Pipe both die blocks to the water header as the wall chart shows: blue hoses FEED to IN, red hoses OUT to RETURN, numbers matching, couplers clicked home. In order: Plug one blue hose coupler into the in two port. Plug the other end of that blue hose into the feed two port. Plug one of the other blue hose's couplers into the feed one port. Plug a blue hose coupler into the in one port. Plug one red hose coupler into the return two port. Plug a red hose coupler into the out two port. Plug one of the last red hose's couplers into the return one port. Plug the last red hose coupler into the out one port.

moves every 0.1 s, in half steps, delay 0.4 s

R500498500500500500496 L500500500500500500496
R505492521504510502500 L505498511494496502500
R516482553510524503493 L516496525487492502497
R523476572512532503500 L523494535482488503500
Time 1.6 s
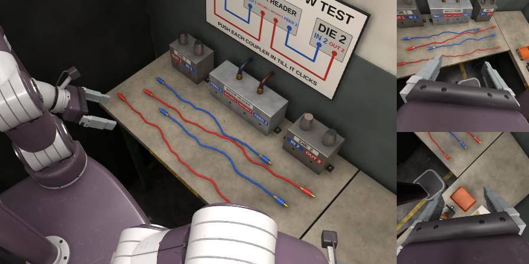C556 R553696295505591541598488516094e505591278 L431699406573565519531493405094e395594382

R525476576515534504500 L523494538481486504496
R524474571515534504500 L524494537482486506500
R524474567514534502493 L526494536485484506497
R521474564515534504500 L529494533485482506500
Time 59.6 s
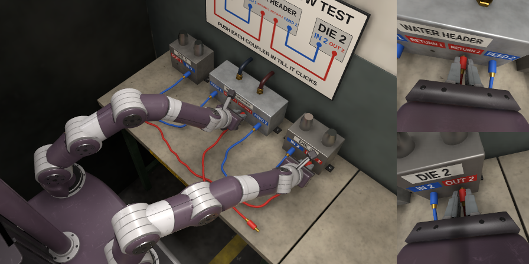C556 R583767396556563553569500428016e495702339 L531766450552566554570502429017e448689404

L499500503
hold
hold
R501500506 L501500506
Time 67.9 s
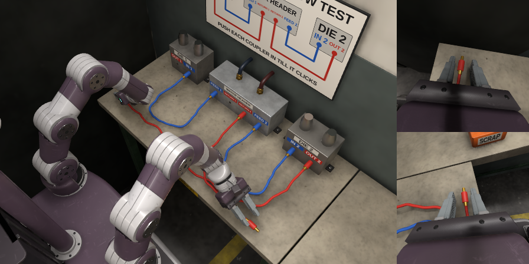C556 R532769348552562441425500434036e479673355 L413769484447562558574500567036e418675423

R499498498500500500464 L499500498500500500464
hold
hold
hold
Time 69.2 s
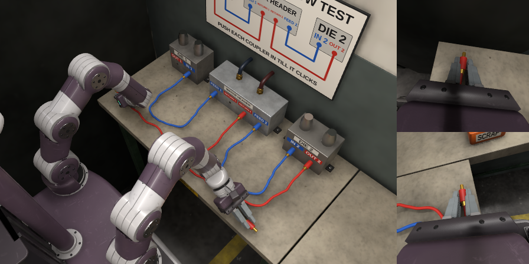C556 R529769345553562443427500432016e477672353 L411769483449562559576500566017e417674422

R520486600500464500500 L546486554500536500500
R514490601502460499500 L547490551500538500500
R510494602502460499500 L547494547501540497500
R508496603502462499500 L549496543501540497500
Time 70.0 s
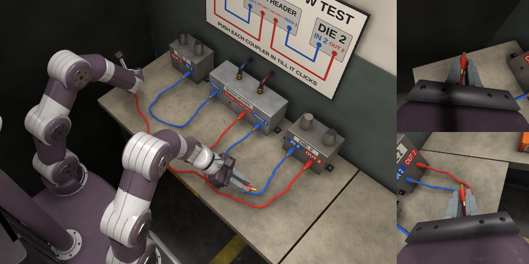C556 R530757374575561477471499404016e466665351 L424756499481562576597501524016e408667419

R488498605502462499500e499514529 L549498520496538500500
R483500604500462500500e500516531 L548500518495538499500
R480500603500460500500 L549500515495538499500
R476500600502462499500 L546500510496536500500
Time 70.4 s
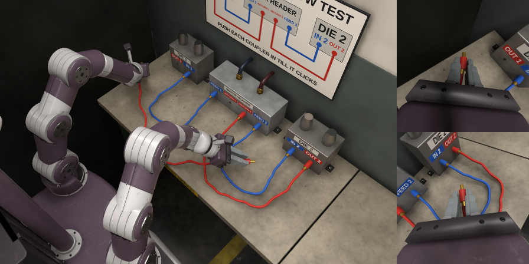C556 R530757398579562499499500400016e465669356 L435756508503564577600501496016e408669423

R475502594503464501500 L543500505497534499500
R473506586503466501500 L536504502499532498500
R472506578502468499500 L531510498500530500500
R468512575502468499500 L531514493503532498500
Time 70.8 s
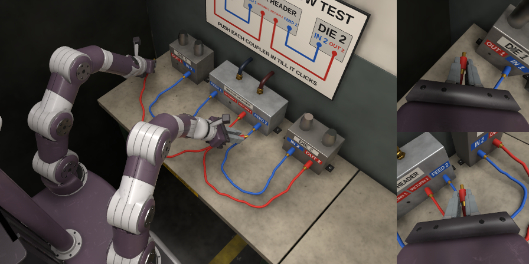C556 R527757421576562521527499404016e465672363 L446757512523567570595500468016e407671426

R464520575503468501500 L530518491506532494500
R465528570501470502500 L528522492508528490500
R474532558500476500500 L526528496508522490500
R486528539502484499500 L520526498506516494500
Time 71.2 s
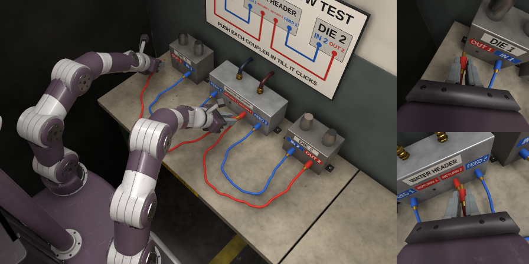C556 R521759441568562539550499413016e465677369 L454759514539568562584500446017e404683425

R493514516503492501500 L510512497e501522506
L502502496e502502503
Le501500502
hold
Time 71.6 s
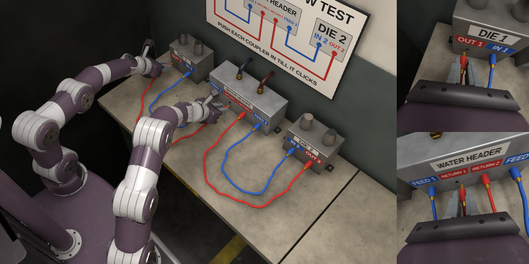C556 R515765456559562552567499425016e465684375 L460764513554563555572500430016e401700423

hold
hold
L500496496
hold
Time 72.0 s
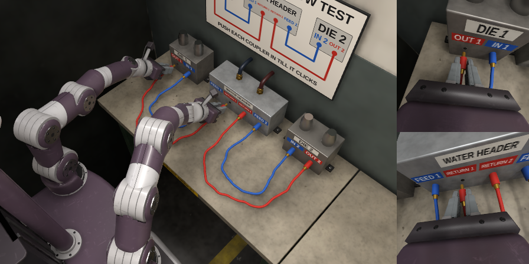C556 R514767459557561555569500428016e465686376 L461766513557562554569500428016e401703424

hold
L501498497
hold
R501498497
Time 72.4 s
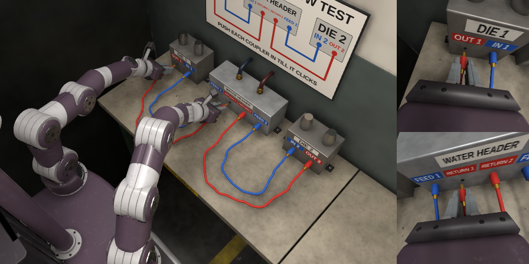C556 R514767459557562555569500428016e465686376 L461766513557562554569500428016e401703424

R503496498 L502498499
R506496499 L505498501
R509498499 L507498503
R509498499 L505498501
R507496500 L505498501
R507494503 L507498503
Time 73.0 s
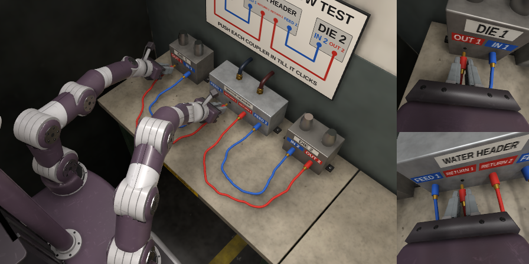C556 R514767459557561555569500428016e466686376 L462766513557562554569500428016e401703424

R508496505 L507498503
R508498505 L508496505
R508498505 L508496505
R508498505 L511496507
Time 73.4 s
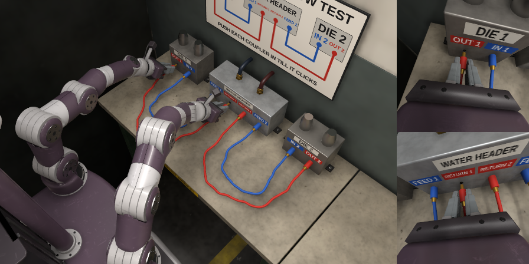C556 R516767459557562555569500428016e467686376 L463766514557562554569500428017e402703425

hold
R502500499 L502498499502500499500
hold
R501498497
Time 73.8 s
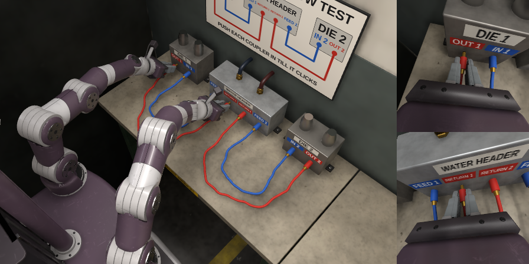C556 R517767461557562555569500428016e467687377 L464767515556563554569500428017e403703427

hold
hold
hold
L504494500502500499500
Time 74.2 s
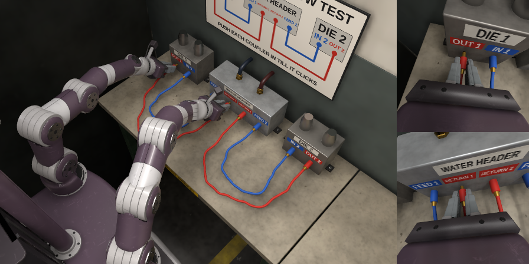C556 R517767461557562555569500428016e468687377 L464767515556562554569500428016e403703427

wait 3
L505496501
hold
L504496502
L504494502
hold
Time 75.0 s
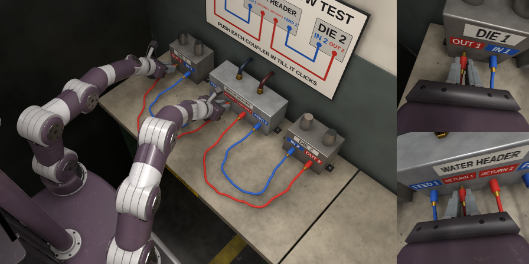C556 R517767461557562555569500428016e468687377 L464767515556563554569500428017e403703426

hold
L504492502
L504492500
L506492499
hold
L507496500
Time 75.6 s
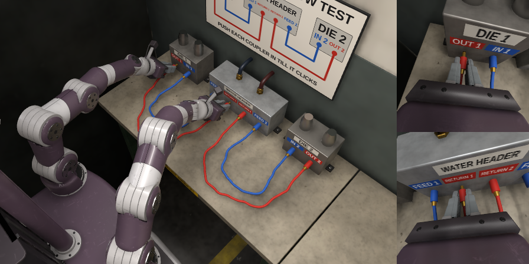C556 R517767461556562555569501428016e468687377 L464767515556563554569500428017e403703427

L506498499
hold
L507500500
L505502501
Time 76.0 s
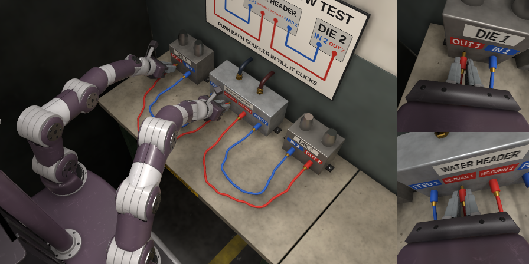C556 R517767461557562555569500428016e468687377 L464767515556563554570500428016e403703426

L504504502
hold
L502500503
L500498504
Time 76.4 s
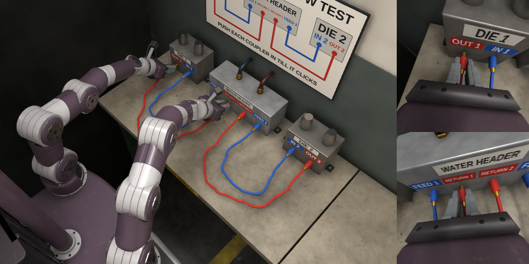C556 R517767461557562555569500428016e468687377 L464767515556562555570500428016e403703426

L500496504
L500494504
L500492504
L502490503
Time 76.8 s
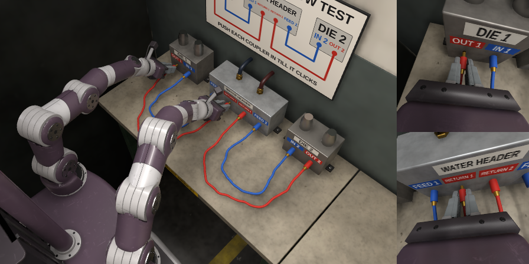C556 R517767461556562555569501428016e468687377 L464767515557562554569500428016e403704427

L503488501
hold
L506492499
L508494498
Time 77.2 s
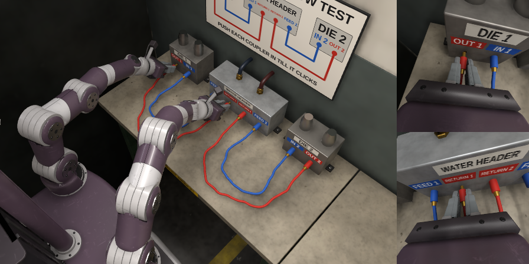C556 R517767461556562555569501428016e468687377 L464767515557563554569500428016e403703427

L508494498
L509494495
L509494495
L503498498
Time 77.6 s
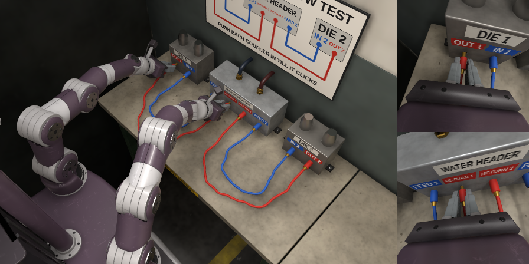C556 R517767461557562555569500428016e468687377 L464766515556563554570500428017e403703427

L503498501
L504498500
L504498500
hold
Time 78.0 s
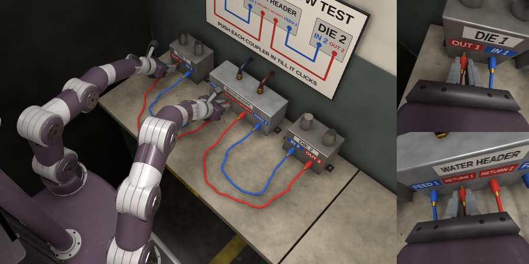C556 R517767461557562555569500428016e468687377 L464766515556562555570500428016e404702426

L504496500
hold
L505498501
L505498501502502499500
